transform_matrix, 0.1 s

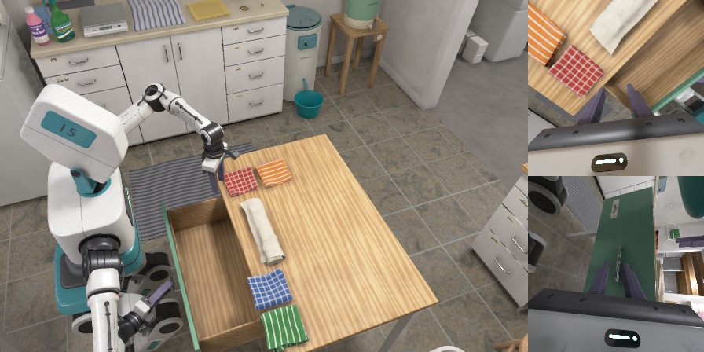R 187 -164 686, 70 64 -31, 40 0 92, 30. L 464 69 912, 0 0 -100, -60 -80 0, 51. Base. Camera 290 -924 2077, 23 63 -75, 94 -33 1
right matrix: -0.588 0.399 0.704 0.187 0.769 0.005 0.639 -0.164 0.252 0.917 -0.309 0.686; gripper: 0.030
left matrix: 0.799 -0.601 0.002 0.464 -0.601 -0.799 -0.001 0.069 0.002 -0.001 -1.000 0.912; gripper: 0.051
base: 0.000 0.000 0.000

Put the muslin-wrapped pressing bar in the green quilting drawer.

right matrix: -0.590 0.391 0.706 0.178 0.768 0.000 0.641 -0.172 0.250 0.920 -0.300 0.687
